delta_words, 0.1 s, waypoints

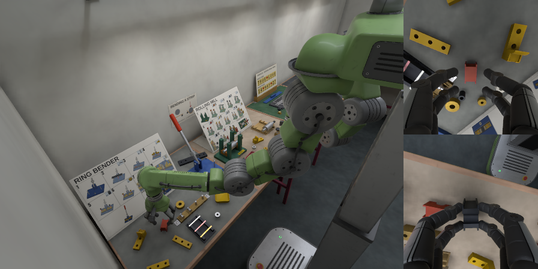R 470 803 1014, 0 100 0, -48 0 -88, 23, tips 18 -19 147, 18 20 147, -18 20 147, -18 -20 147. L -221 775 496, 0 100 0, -100 0 8, 43, tips 18 29 147, 18 -29 147, -18 -29 147, -18 29 146. Base. Camera 841, -4 58 82, 100 7 0

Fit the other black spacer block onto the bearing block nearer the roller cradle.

R down 1 tipaway 0 close 16t500521489i500469484m500469484r500530484 L away 1 tipaway 0 open 1t500500500i500500500m500500500r500500500 B499500500
